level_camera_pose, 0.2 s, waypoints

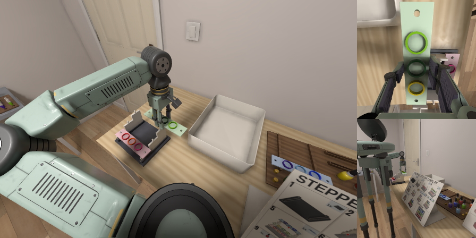R -63 381 353, 0 100 0, -59 0 -80, 49. Base. Camera 1348, 0 73 69, 100 0 0
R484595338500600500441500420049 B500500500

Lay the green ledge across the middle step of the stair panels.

R470596339499600500440500420039
